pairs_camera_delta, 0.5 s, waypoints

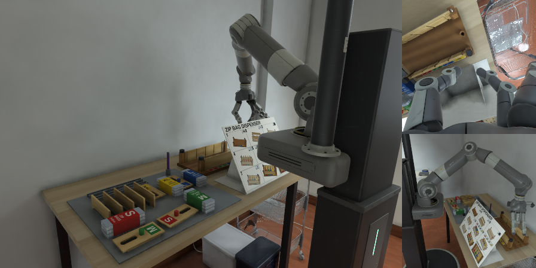R 246 -77 1420, 2 97 25, 95 -10 28, 33, tips 0 -30 176, 30 124 157, 0 27 178, -30 125 156. Base. Camera 493, 2 -97 -24

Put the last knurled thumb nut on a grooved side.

position x=-51 y=-54 z=-120 rotation rx=-3.2 ry=+11.8 rz=+2.6 grip=-1 thumb thumb_x=+0 thumb_y=+0 thumb_z=+0 index index_x=+0 index_y=-1 index_z=+1 middle middle_x=+0 middle_y=+0 middle_z=+0 ring ring_x=+0 ring_y=-1 ring_z=+0 | base forward=+0 left=+0 turn_left=+0.0
